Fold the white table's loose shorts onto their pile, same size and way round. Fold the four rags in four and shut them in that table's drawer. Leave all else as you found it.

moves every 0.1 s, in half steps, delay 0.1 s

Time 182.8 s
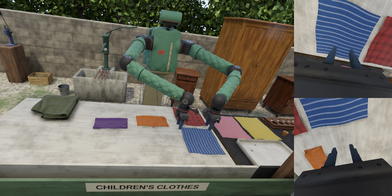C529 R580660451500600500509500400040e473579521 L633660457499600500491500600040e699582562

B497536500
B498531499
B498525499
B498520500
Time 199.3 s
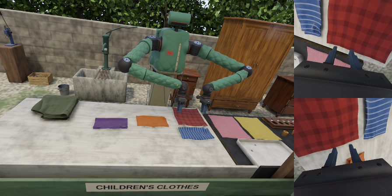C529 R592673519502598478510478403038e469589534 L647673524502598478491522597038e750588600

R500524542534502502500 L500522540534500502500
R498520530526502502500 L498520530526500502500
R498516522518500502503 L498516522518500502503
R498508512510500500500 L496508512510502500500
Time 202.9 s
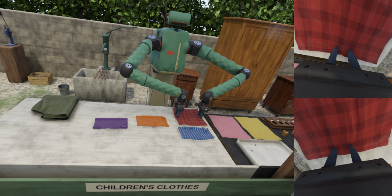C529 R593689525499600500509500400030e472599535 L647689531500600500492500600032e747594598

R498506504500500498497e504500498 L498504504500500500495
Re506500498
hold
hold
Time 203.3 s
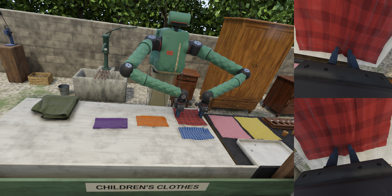C529 R593689525500600500509500400028e472598535 L647689531500600500492500600027e747594598

R496504502500500500492 L498504502500500500493
hold
L498502504
hold
R496504502500500500494 L498502502500500500494
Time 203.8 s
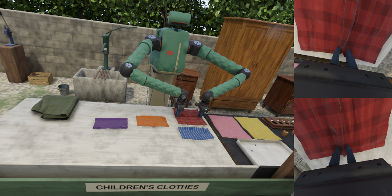C529 R593689525500600500509500400020e472598535 L647689531500600500492500600020e747594598

hold
R496502504
hold
R496502502500500500493 L498502504500500500493
R496502502500500500493 L498500504500500500493
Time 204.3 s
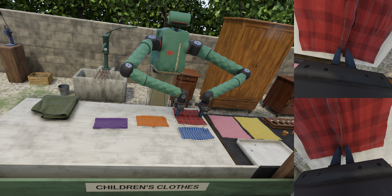C529 R593689525500600500509500400014e472598535 L647689531500600500492500600015e747594598

R498502502500500500495 L500500504500500500495
hold
hold
hold
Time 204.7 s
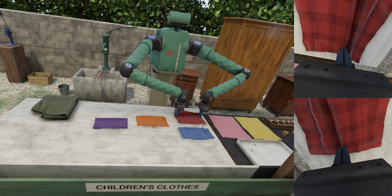C529 R593689525500600500509500400002e472598535 L647689531499600500492500600002e747594598

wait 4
R496484502 L498484502
R496466502 L498466500
R496448500 L498448498e500476490
R496438498 L498438498
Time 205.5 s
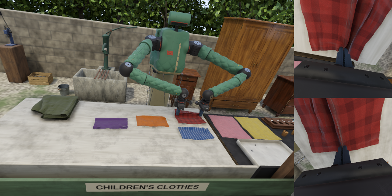C529 R593683525500600500509500400002e471595534 L647683531499600500492500600002e748591598

R498436496 L498436496
R498442492 L496440492
R496446486 L496446484500498498500
R494446478e498472494 L494446476
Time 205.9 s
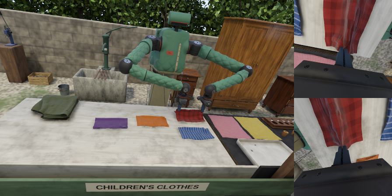C529 R593671523500600500509500400002e469589533 L647671528500600500491500600002e749586597

R492450472e500472494 L492448470
R492452466e502472494 L492452466
R492452458500498500500 L492452458
R490452450 L492454452500498500500
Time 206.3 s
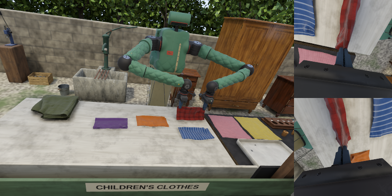C529 R591662516500600500509500400002e468584533 L646662522500600500491500600002e747583594

R490456444 L490456446
R488460442 L488460444e472484458
R490468452 L490468452
R492478464 L492476464
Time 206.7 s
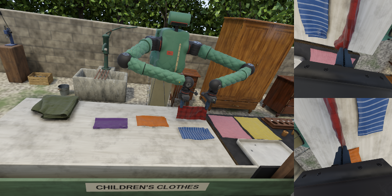C529 R590653504500600500510500400002e468578532 L644653510500600500490500599002e743579588

R496488484 L496486482
R498494496
hold
hold
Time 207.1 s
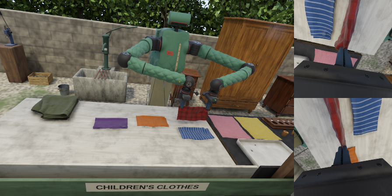C529 R589651500500600500510500400002e468577532 L644651506500600500490500599002e741578585

hold
hold
hold
hold
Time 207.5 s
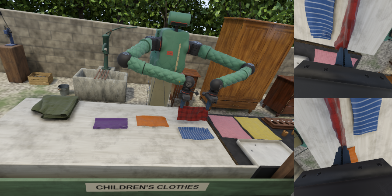C529 R589651500500600500510500400002e468577532 L643651506500600500490500599002e741578585

hold
hold
hold
hold
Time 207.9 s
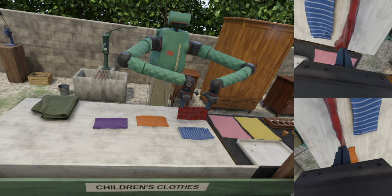C529 R589651500500600500510500400002e468577532 L643651506500600500490500599002e741578585

hold
hold
hold
hold
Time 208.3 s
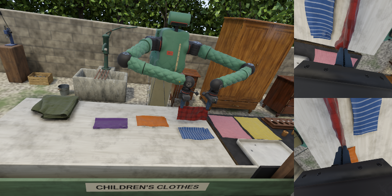C529 R589651500500600500510500400002e468577532 L643651506500600500490500599002e741578585

hold
hold
hold
hold
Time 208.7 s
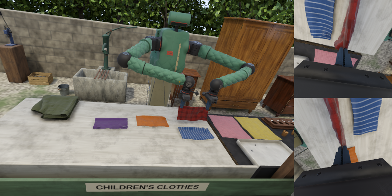C529 R589651500500600500510500400002e468577532 L643651506500600500490500599002e741578585

hold
hold
hold
hold
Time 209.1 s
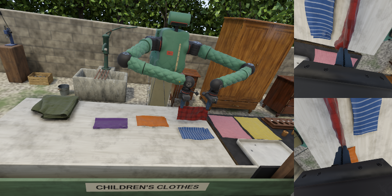C529 R589651500500600500510500400002e468577532 L643651506500600500490500599002e741578585

hold
hold
hold
hold
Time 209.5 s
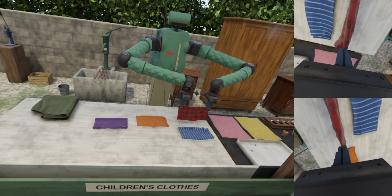C529 R589651500500600500510500400002e468577532 L643651506500600500490500599002e741578585

R498498502498498500500 L498498500
R498504496492498500500 L498504496492500498500
R498510490484500498500 L500510490482500498500
R498518490474500496500e498506502 L500516490474500498500
R498522496468500496500e498508502 L500522496470500496500
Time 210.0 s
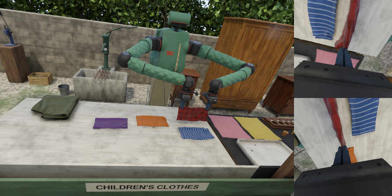C529 R589653499501600492510492401002e467577532 L644653504501600491490509599002e742579587

R496526508466500498500e494516504 L498526510468500496500
R496528522468500496500e492522506 L498528522466500496500
R494528536468500496500 L496528536466500496500
R492526546468500498500 L494528548468500496500
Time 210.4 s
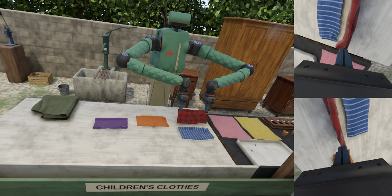C529 R589659501504595468510468406002e464580534 L644659507503595468491532594002e746584593

R492526550470500498500 L492526550470500496500
R494526550472500496500 L492526548472500496500
R494526546476500496500 L494526546476500498500
R494526546478500498500 L494524546478500498500
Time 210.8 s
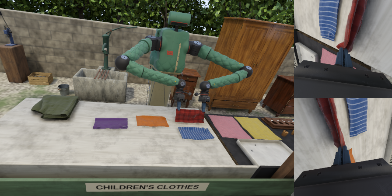C529 R588666512506585448509448415002e463588536 L642666517505585448492552585002e749591601

R494526546478500498500e510534504 L494524546478500498500
R494524546478500498500e512530502 L494524546480500498500
R492524546482500498500 L494526546482500498500e500530516
R492526546484500500500 L494526546484500498500e498528514
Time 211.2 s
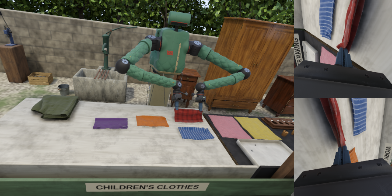C529 R587671520507577437508436423002e464593536 L641671526506577437492563577002e751596605

R492530546486500500500 L492526544484500498500
R494526544486502498500 L494528546486500498500
R494526546488502498500 L494528546488498498500
R494524546488500500500 L494526546490498498500
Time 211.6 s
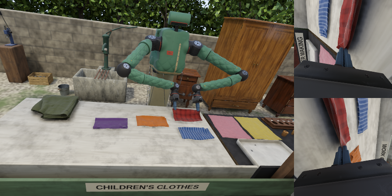C529 R586678531507569428507427431002e467603538 L640678536507569428493572569002e751604611

R492526546492500500500 L494524546492500498500
R494522544494500500500e510526506 L494520544494500498500e500520510
R494520538e510520504 L494518538496500500500e498514506
R496512526498500500500e506516504 L496512526
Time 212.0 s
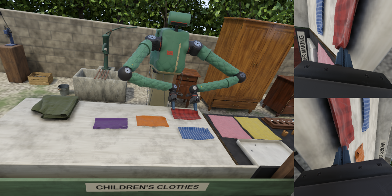C529 R585684540508565424507424436002e469610540 L639684546508565424493576565002e751609614

R496506514e502508502 L498506514498500500500
hold
hold
hold
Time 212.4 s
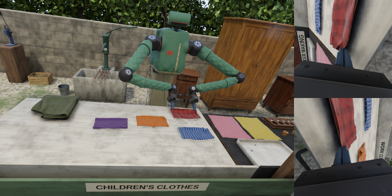C529 R585685543508564424507424436002e470611540 L639685548508564424493577564002e751610615

hold
R498496502500500498518 L498496502500500498518
L498494502
hold
hold
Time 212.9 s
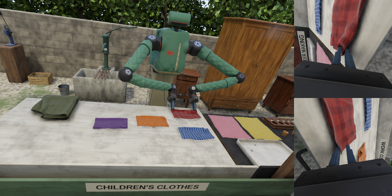C529 R585685543508565424507424436020e469611541 L639685548508564424494577564020e751610615

hold
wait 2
R496486518 L496488518
R494474534500500500505 L496476534500500500506
R494466536502500500500 L496466536504500502500
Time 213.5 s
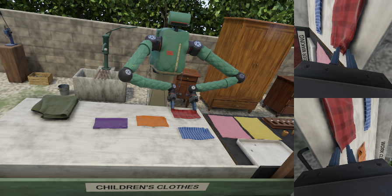C529 R584683545508565424507424436020e469611541 L639683551508564424494577564020e751610615

R494464526508502500511e496486496 L498462526508498502511
R486462510518504500500e478472498 L504460512516496504500
R474462498526506498506e454460504 L512462502524494508506
R458462490530506496500 L522464496530494508500
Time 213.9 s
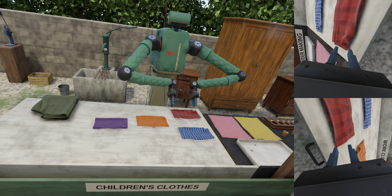C529 R581675549507573432504432427037e464607541 L640675555507573432489568572037e755603618

R450464486528506498503 L526464494528494508503
R454470486524506498500 L524468494522494506500
R466478488518504498500 L520478494516496504500
R482488494 L512488496510498502500
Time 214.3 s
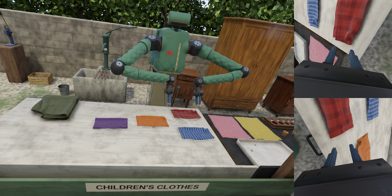C529 R573669546506583445501445416040e452599544 L645669553506583445483555582040e758596620

R492496498
hold
hold
B499500500
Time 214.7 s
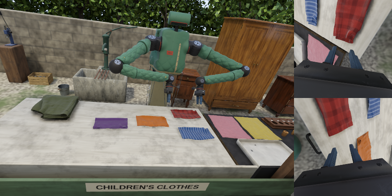C529 R572669545506585447500447415040e449597546 L646669553506585447483553583040e759593621

B492497500
B479492500
B464488500
R494492512 B454485500
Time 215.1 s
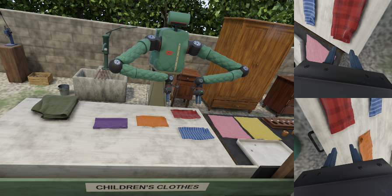C529 R568669552506585447500447415040e445597554 L643669560506585448482552583040e755594629

B449483499
B449482500
B454484501
B464487500
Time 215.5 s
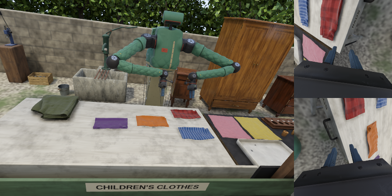C529 R558668575506584447500447415040e436597574 L632668583506585447483553583040e745593650

B479492500
hold
hold
hold
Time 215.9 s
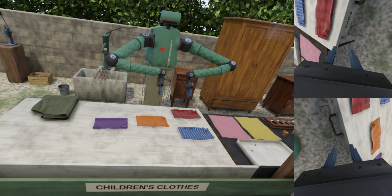C529 R556669579506585447500447415040e433597579 L630669587506585447483553583040e743594654

hold
hold
hold
hold
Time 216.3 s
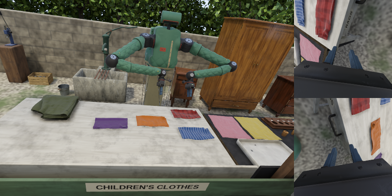C529 R556668579506585447500447415040e433597579 L630668587506585447483553583040e743593655

hold
hold
hold
R504508504 L496490490502494504500
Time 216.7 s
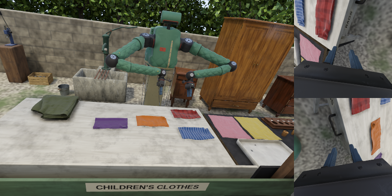C529 R556669579506585447500447415040e433597579 L630669587506585447483553583040e743593655

R510520504498498500497 L494484478506486506500
R514530504496498500500 L492480464510480508500
R518536504 L492478456512476512503
R520538504496498500500 L490476454512472514500
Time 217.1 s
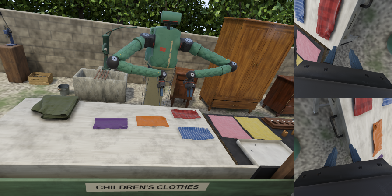C529 R559675579506584446501446416037e437602579 L629665579507589454468545583040e741593649

R520536504496498502500e530524492 L490478456512472512500
R518534504496498502500e528520492 L490480458512474512500
R516532504e524518494 L490480460512474512500
R514530504498498500500 L490484460512474512500
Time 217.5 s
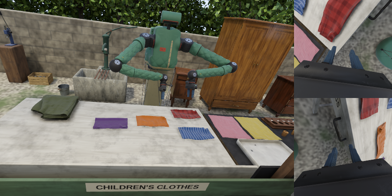C529 R563683580506582444503443418037e443607577 L628662570506593464447534578043e737593642

R514528504496498500497 L486486460512474514500
R510526502496498500500 L488490462512474514503e480502468
R510524502496498500500 L488494466510472512500
R510522502 L488494466508472508500
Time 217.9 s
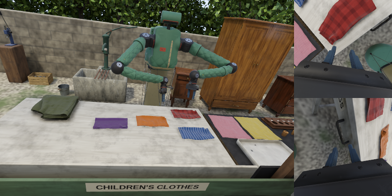C529 R566689580506581442504441419034e447612577 L625660561503596474429521568046e733593636

R508520500498498500500 L488496466508472506500
R506518498 L488496466508470504500
R506518498498498502500 L488498468508470504500
R506518496 L486500470508470504500
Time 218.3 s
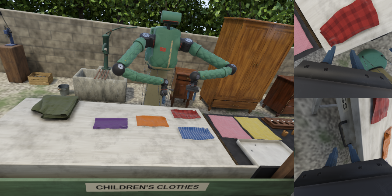C529 R568694579507580441505441420034e449614578 L623660554504598480417515554046e730595630

R508516496 L486500470508470504500
R508516496e512504496 L486500470508470504500e470510466
R506516494498500500500e512502496 L486500470506470506503e472510468
R504516492498498500500 L486502472506470506500
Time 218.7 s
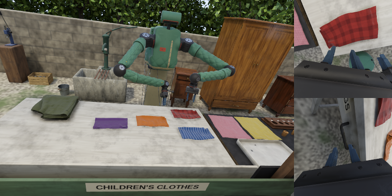C529 R570698578506580440506440420034e452616577 L621661546504599488405508532046e723598623

R504514492498498500500 L486504474508468504500
R504512490 L484504474508470504500
R504510490 L484506474508470504500
R504508490498498500500 L484508476508470504500
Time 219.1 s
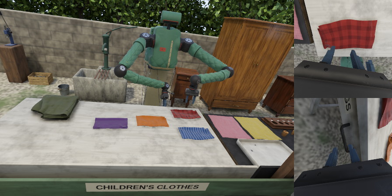C529 R571702575507579439507439421034e453617577 L618662540503600495400503509049e718601618

R502506490 L486508476506470504500
R500504492 L488508482506476504500
R500502494 L490506488504484502500
L494502496502492502500
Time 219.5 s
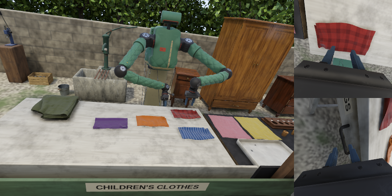C529 R572703573507579439508439422034e454617577 L615665536501600500400501491049e714604615

hold
L498496502
hold
hold
hold
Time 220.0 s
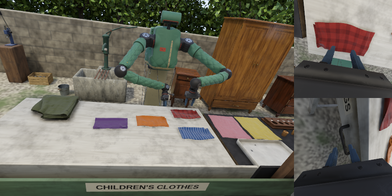C529 R572703573507579439508439421034e454617577 L615665535500600500400500490049e713605615

hold
L496496502
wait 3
R500504496
R500510492
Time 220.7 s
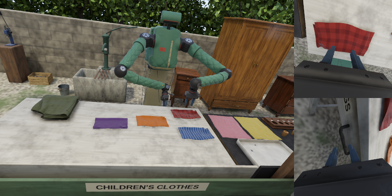C529 R572703573507579439508439421034e454618577 L615665535500600500400500490049e713605615

R500516486
R500520482
R500522482e510500496
R500522482
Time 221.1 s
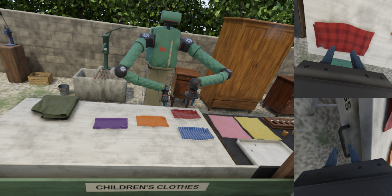C529 R573708569507579439508439421034e455618577 L615665535500600500400500490049e713605615

R500520482
R500520484
R500516486
R500512490
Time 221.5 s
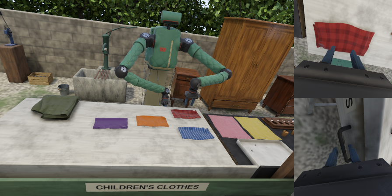C529 R573712566507579439508439421034e456619577 L615665535500600500400500490049e713605615

hold
R498500500
hold
hold
R498496502500500502466
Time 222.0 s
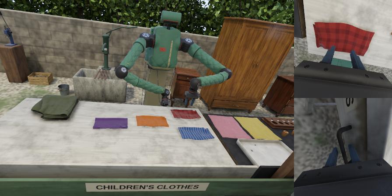C529 R573714564507579439508439421034e456620577 L615665535500600500400500490049e713605615

hold
hold
hold
R498500504
